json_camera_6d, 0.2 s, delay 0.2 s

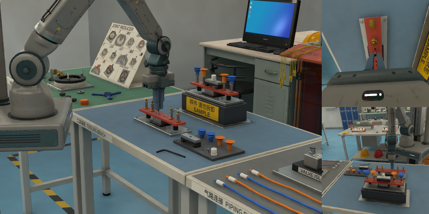R -9 -5 1963, 0 97 26, 83 -14 53, 8. Base. Camera 591, 0 -96 -27
{"arm": {"position": [-0.009, -0.005, 1.963], "rotation": [-0.552, -0.217, 0.805, 0.834, -0.138, 0.535], "gripper": 0.008}, "base": [0.000, 0.000, 0.000]}

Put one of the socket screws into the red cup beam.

{"arm": {"position": [-0.007, 0.000, 1.963], "rotation": [-0.552, -0.222, 0.803, 0.834, -0.145, 0.533], "gripper": 0.000}, "base": [0.000, 0.000, 0.000]}
